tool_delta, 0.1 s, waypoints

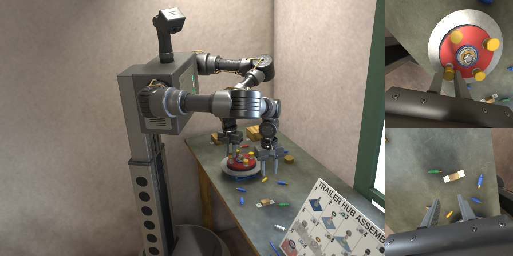R 248 829 1277, 0 100 -1, -99 0 -17, 40. L 108 853 1488, 0 100 0, 86 0 -50, 24. Base. Camera 971, -4 43 90, 100 9 0

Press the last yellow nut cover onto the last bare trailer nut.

R499500501500500501500 L500500504500500500494
